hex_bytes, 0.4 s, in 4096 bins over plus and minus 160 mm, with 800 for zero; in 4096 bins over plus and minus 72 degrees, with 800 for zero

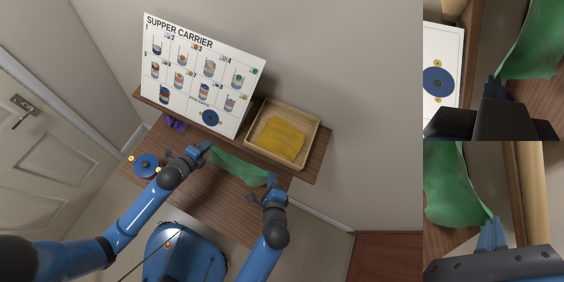R 237 751 182, 18 45 87, 22 -89 41, 2. L -3 751 308, 54 46 70, -22 88 -42, 2. Base. Camera 1037, 2 92 40, 100 -2 0

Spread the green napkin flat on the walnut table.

8116D27CC83A80080EF8C80692F7CE7C47FC7FEF82800800800
